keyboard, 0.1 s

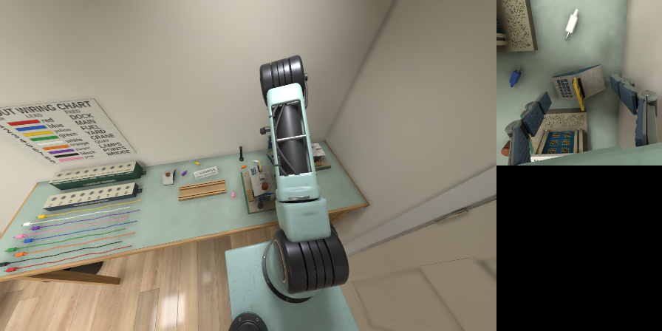R 149 689 627, 0 100 0, -39 0 92, 107. Base. Head -11 52. Camera 739, 0 79 62, 100 0 0

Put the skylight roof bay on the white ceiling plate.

> f9
